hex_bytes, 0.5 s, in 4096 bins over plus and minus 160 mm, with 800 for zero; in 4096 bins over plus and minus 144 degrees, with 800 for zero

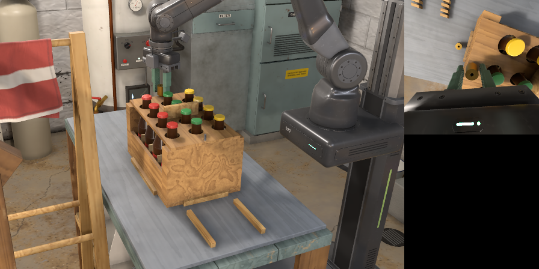R -104 536 1385, 0 100 0, 73 0 -68, 33. Base. Camera 741, 1 44 90, 100 -3 0

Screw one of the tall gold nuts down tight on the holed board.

7F47FE8008018014B0B38800800800
